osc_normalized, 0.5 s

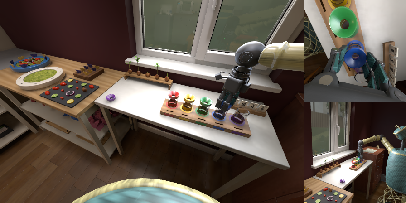R 616 -230 914, -3 -3 -100, 77 -64 0, 55. Base. Camera 131 18 1298, 73 17 -67, 23 -97 0

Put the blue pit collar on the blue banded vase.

[-0.004, -0.005, -0.017, 0.027, -0.029, 0.000, 0.07, 0.000, 0.000, 0.000]
